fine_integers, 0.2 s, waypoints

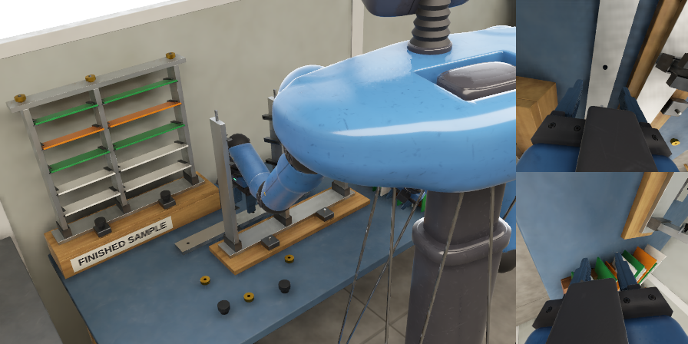R 416 -234 83, 58 -3 -81, 68 56 47, 46. L 644 210 64, 0 0 -100, -97 -26 0, 69. Base. Camera -754 605 1074, 81 -26 -52, -35 -93 -7
41638,-23403,8348,12112,22544,3513,4622,64431,21004,6429,24887,-19153,46,6862,0,0,0

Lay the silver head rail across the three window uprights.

41640,-23405,8345,12112,22543,3513,4622,64378,20977,4429,24905,-19157,106,6862,-1,5,-2
